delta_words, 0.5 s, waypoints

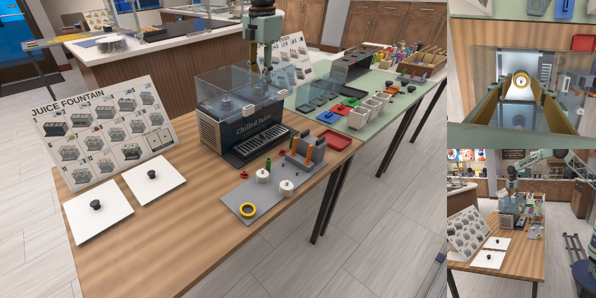R 122 351 878, -1 100 0, 54 0 -84, 57. Base. Camera 558, -4 61 79, 100 6 0

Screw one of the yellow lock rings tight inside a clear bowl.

R right 0 ccw 46
